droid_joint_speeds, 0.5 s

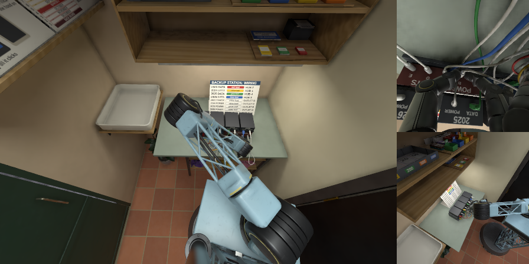R joints -56 79 -43 133 -15 -66 -42, 629 123 48, 66 19 -73, -36 93 -9, 5, tips 0 -16 175, 30 128 154, 0 12 178, -30 111 168. Torso joints 701. Base. Camera 7 224 999, 53 16 -83, 28 -96 0

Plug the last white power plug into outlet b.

[0.00, -0.01, 0.00, -0.02, 0.01, 0.04, 0.02, 1.00, 0.000, 0.000, 0.000, 0.000, 0.000, 0.000, 0.000, 0.000, 0.000, 0.000, 0.000, 0.000, 0.000, 0.000, 0.000, 0.000]
